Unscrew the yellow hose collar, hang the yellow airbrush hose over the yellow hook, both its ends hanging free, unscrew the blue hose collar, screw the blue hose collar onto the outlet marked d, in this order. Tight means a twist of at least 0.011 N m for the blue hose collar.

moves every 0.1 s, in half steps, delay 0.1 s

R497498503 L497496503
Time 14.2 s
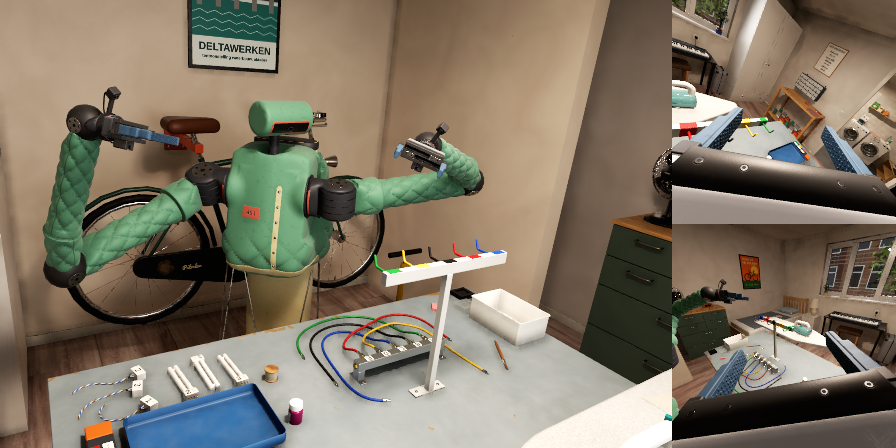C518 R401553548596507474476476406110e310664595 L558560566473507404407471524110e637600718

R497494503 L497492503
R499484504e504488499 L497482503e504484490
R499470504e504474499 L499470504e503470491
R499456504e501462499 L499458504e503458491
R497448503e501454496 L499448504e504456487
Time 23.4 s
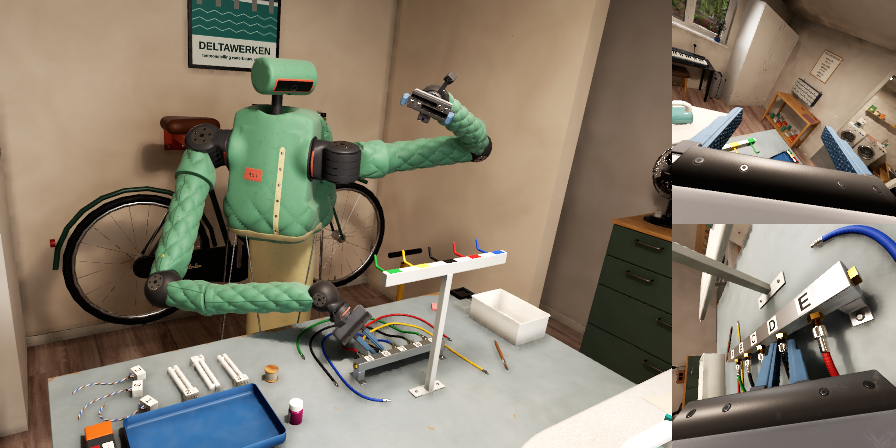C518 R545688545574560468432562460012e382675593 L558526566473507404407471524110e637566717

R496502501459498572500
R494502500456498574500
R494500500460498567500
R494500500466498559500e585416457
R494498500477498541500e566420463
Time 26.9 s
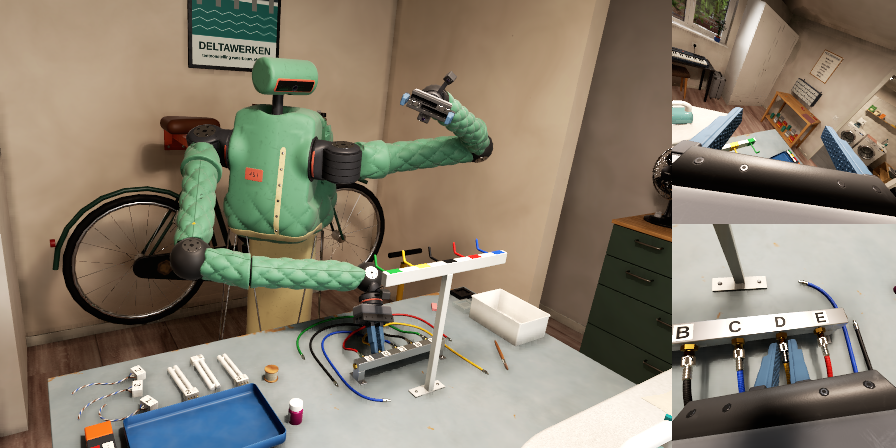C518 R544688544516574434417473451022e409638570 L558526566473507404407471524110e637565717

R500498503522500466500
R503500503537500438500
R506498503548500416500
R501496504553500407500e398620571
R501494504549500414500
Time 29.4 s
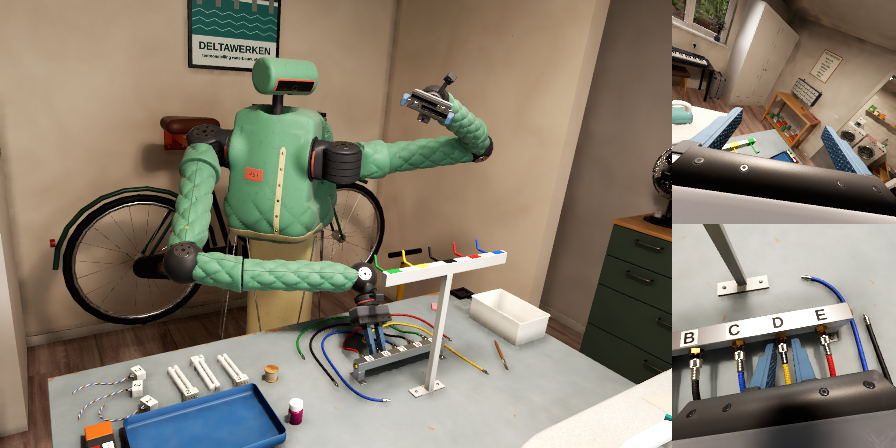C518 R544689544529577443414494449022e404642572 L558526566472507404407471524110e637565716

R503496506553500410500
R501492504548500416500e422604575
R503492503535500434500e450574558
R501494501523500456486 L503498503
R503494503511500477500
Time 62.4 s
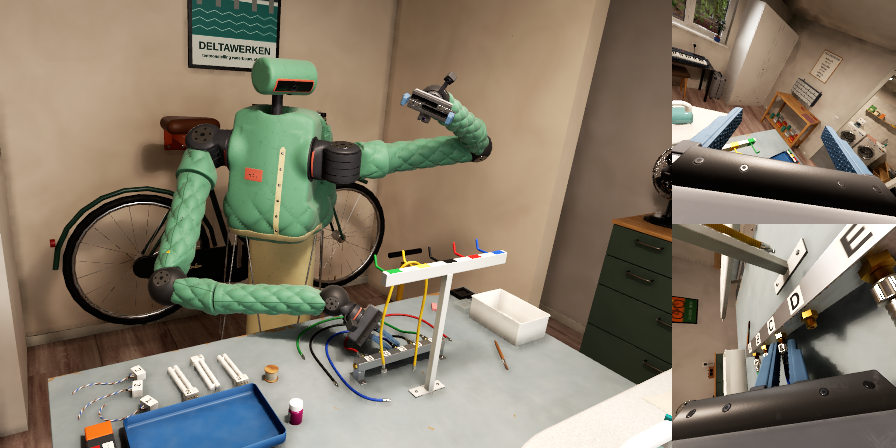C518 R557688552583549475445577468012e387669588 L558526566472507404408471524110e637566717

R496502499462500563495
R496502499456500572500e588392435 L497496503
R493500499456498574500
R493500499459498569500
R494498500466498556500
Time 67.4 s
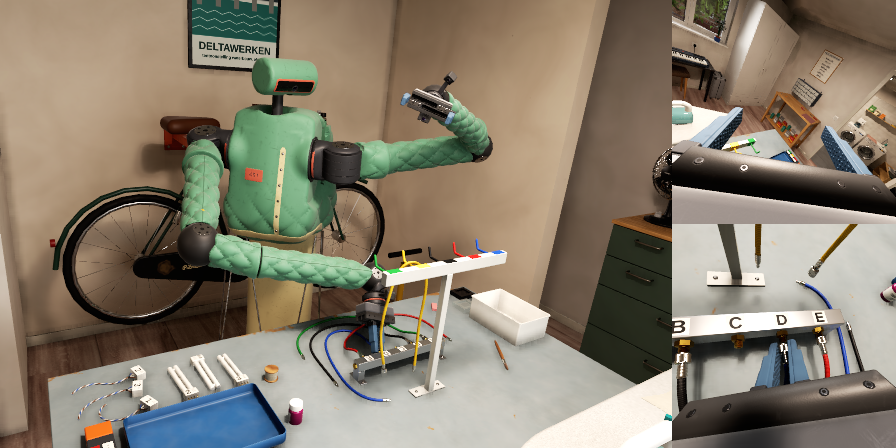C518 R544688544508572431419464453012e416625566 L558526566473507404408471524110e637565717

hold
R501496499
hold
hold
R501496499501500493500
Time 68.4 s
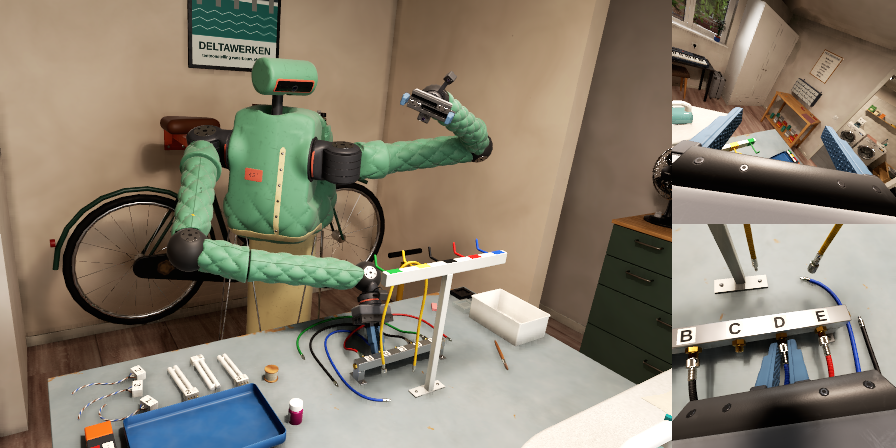C518 R544688544522577440415485450012e406632567 L558526566472507404407471524110e637565717

R504498501540500427500e405600544
R504496501541502428500
R503496500537502438500
R501496501531502447500e456570549
R499496504520502461500
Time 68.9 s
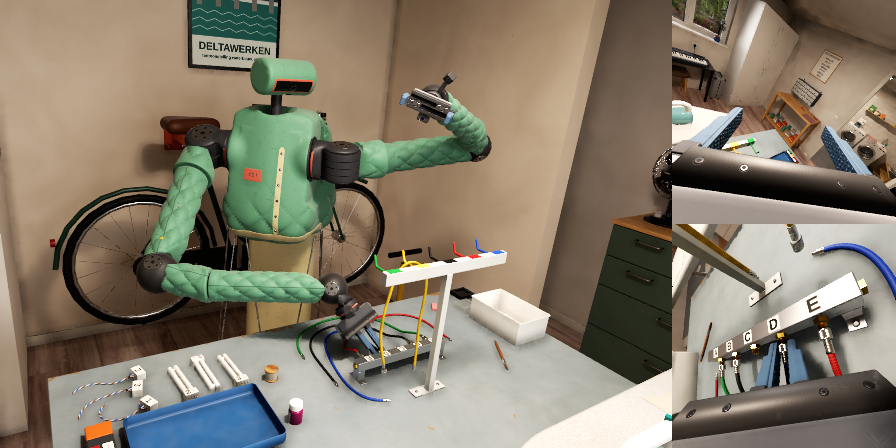C518 R545688545568565467428554457012e383656579 L557526566473507404407471524110e637566717

R496496507514502477500
R496498507507502490500
L496496504
hold
hold
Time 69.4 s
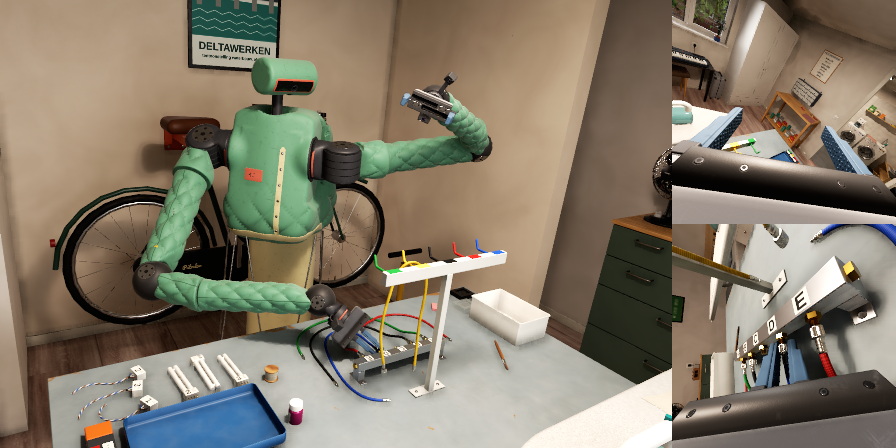C518 R545688545580553473440572465012e377664585 L558526566472507404408471524110e637565717

R496498504501500499510
R497498503500500500500
R497498503492500514500
R496500501479500536500e535452461 L497496503
R497500500464500563500
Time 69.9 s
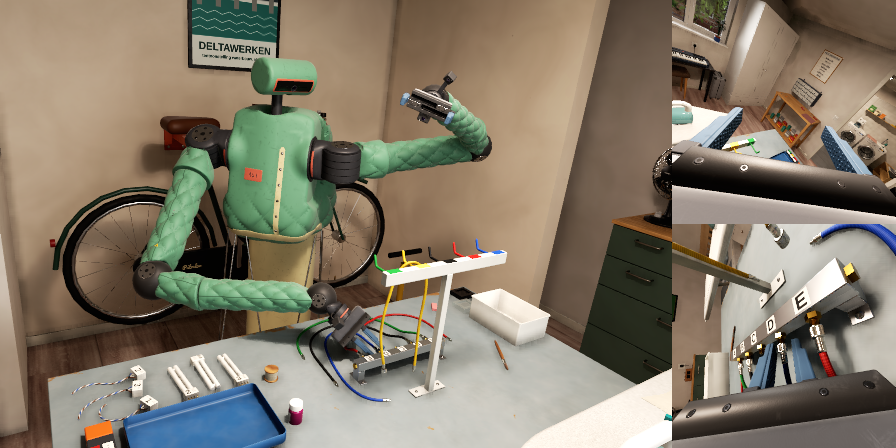C518 R545688545576558470435566462022e378663584 L558526566473507404407471524110e637565717

R496500499452500584500e603380424
R496496499447500590500
R493494499448500586500
R492496500463502564500
R494492500477502541486
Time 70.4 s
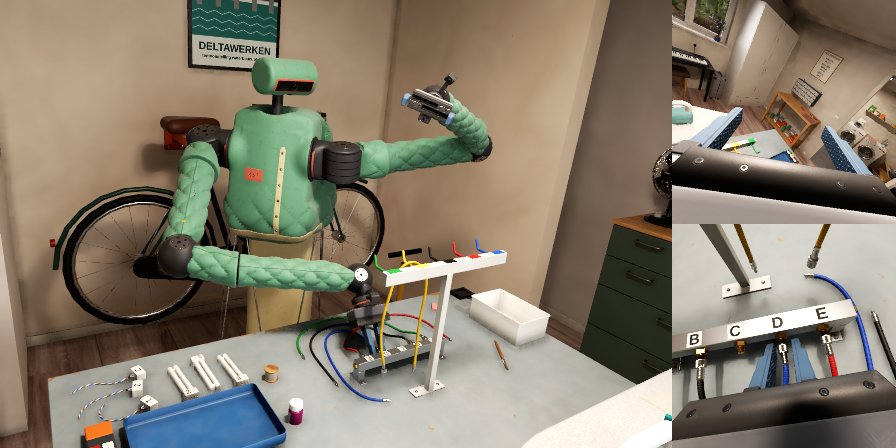C518 R544689544526576440415488449022e402636568 L558526566473507404408471524110e637565717

R494496500489502520500
hold
R496496501504500493500 L494496503
R497496503514500477500e473522505
R499496504527500457495
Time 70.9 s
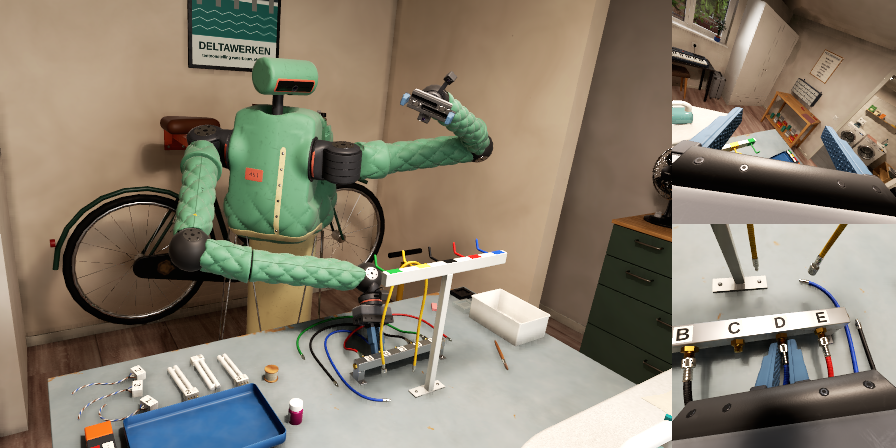C518 R544689544519575436416479450012e410630567 L558526566473507404407471524110e637565717

R501496504537500438500
R501496504542502427500
R501494504545502424500e408608556
R501494504541502431500
R499494504533504443500e450576552
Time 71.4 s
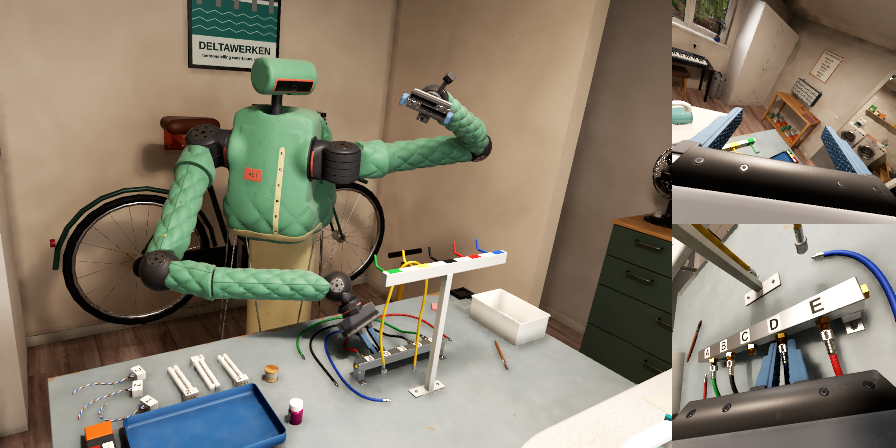C518 R545688544564568464424547454012e386651576 L557526566473507404407471524110e637565717

R499494504523502459500
R497494503516502474510 L499496504
R497496503508502489500
hold
R496498501492500514500
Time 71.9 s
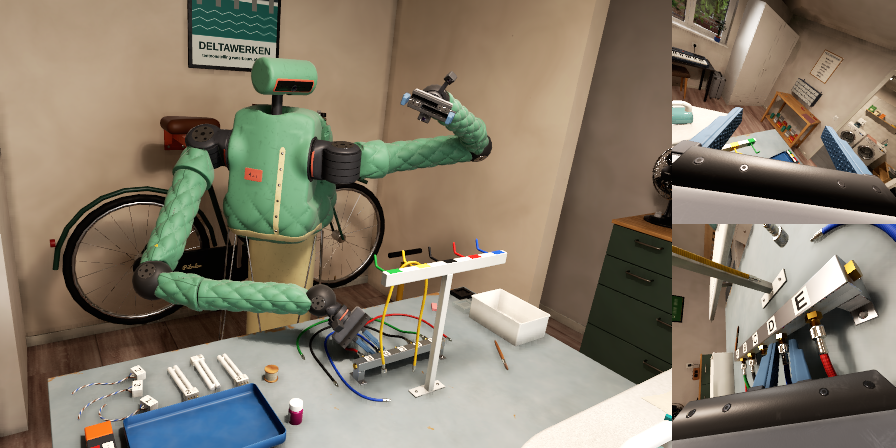C518 R546688545580553473440572465022e378663584 L558526566473507404408471524110e637565718

R497498500478500534500
R497498500462500563500e568418441
R494502500452500584500
R496496499447500590500e626368430
R493496499451502583500
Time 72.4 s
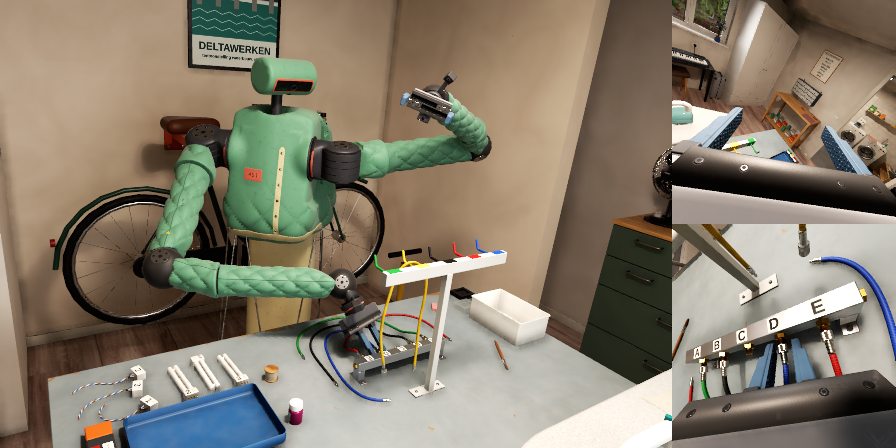C518 R545689544547575453416522450022e389648574 L558526566473507404407471524110e637565718

R492492500464502563500
R493492502477502541486
R493496502488500521500 L492496503
R497496503
R499498501506500494500
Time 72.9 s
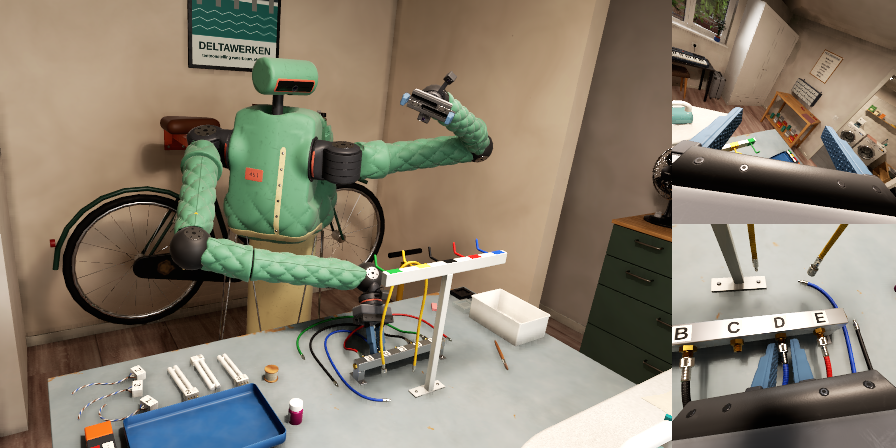C518 R544688544516574434417473451012e410628567 L558526566472507404407471524110e637565717

R499498501515502478500
R500498503526502456500
R503498503537500436495
R503498503544500426500e400600543 L497496503
R501496504544502426500
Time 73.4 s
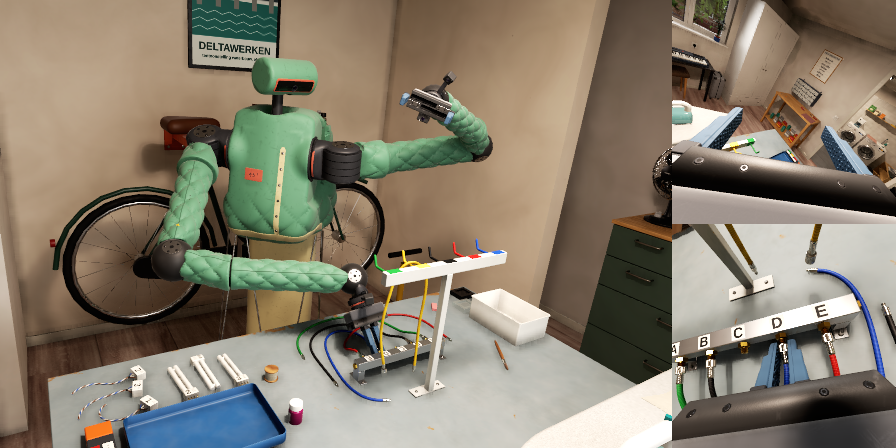C518 R545689544544576452416517449012e397640570 L557526566472507404407471524110e637565717

R501496504540502433500
R500496503533502443500e450578552
R500496503525502460500
R499496501516502474500
hold
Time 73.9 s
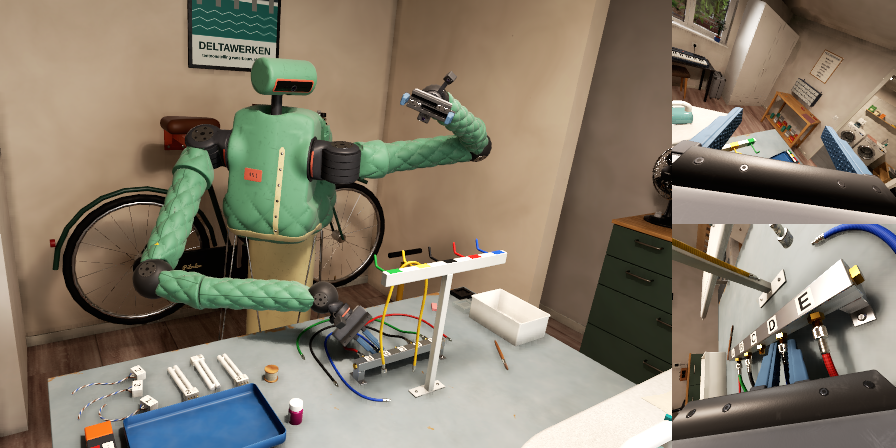C518 R545688545578556472438569463012e379661583 L558526566473507404407471524110e637565718

L497496503
R497498500501502499500
hold
R497498500500502500510
R497498500500500500500
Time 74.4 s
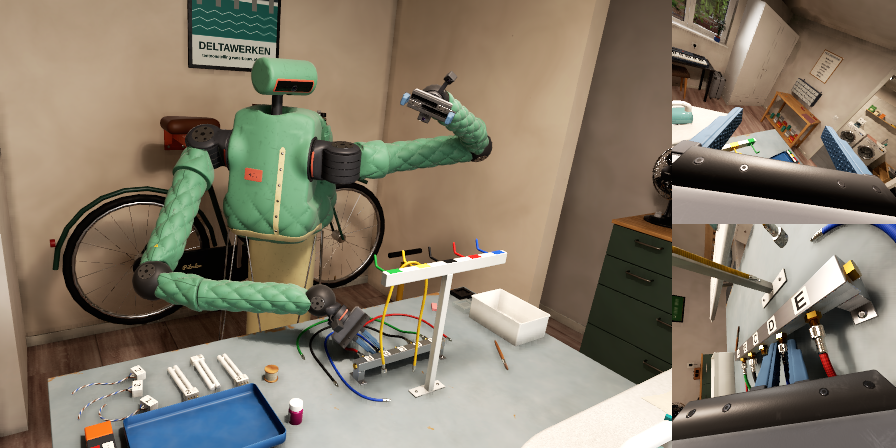C518 R545688545580553473440572465012e377664585 L558526566472507404407471524110e637565717

R497498500500500500500
R499496501492500514500
R497498503478500534500e536456465
R497498503462500563500
R494500500449500584500e602382426
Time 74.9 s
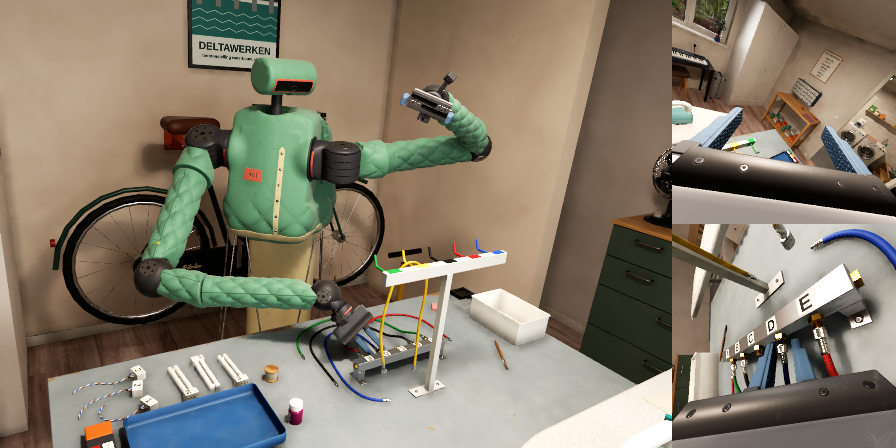C518 R545689544570563467429557458022e380660582 L558526566473507404407471524110e637565717

R496496499447500590500
R493496499452502584500
R493494502464502563500
R493492502477502541486
R492496500488502521500
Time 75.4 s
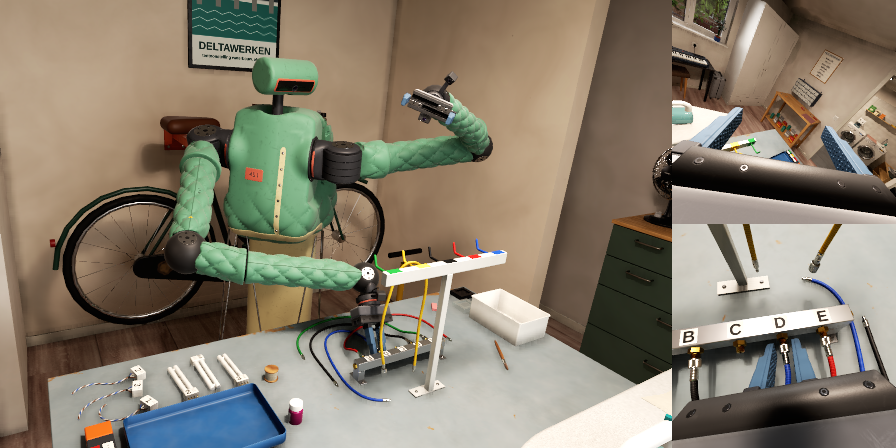C518 R544689544520575437416480450022e406632567 L558526566472507404408471524110e637565717

L493496504
R497496500504500493500
R499496501514500477500e473524505
R500498503526500456495
R501496504538500437500
